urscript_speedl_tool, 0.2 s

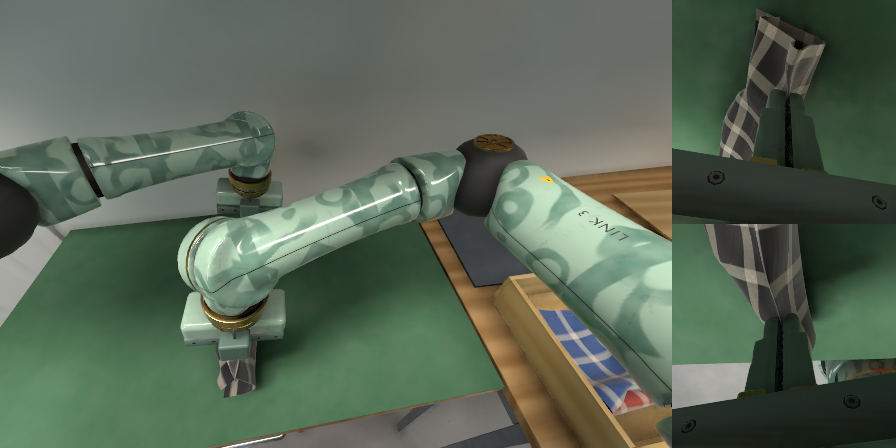R -141 406 140, -21 98 -5, 96 22 16, 2. L -175 407 368, -21 98 -4, 96 21 17, 2. Base. Head -10 46. Camera 491, 0 72 69, 100 0 0

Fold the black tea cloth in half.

speedl(in_tool([-0.001, 0.064, 0.043, 0.18, 0.00, 0.00]), a=5) # right
rq_move(255) # right
speedl(in_tool([-0.001, 0.064, 0.038, 0.21, 0.01, 0.00]), a=5) # left
rq_move(255) # left
set_base([0.000, 0.000, 0.00])
set_head([0.00, 0.00])
